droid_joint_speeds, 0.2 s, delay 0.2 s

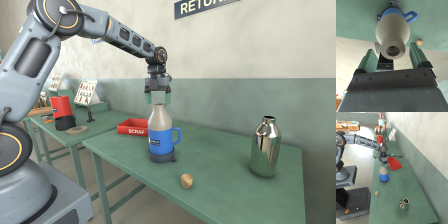R joints 8 25 84 0 72 158, 547 -68 270, -1 0 -100, 24 -97 -1, 79. Torso joints 462. Camera 21 -468 399, 80 54 -26, 55 -84 -4

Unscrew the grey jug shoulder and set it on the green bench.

[0.00, 0.00, 0.06, -0.01, -0.08, 0.02, 0.16, 0.000]
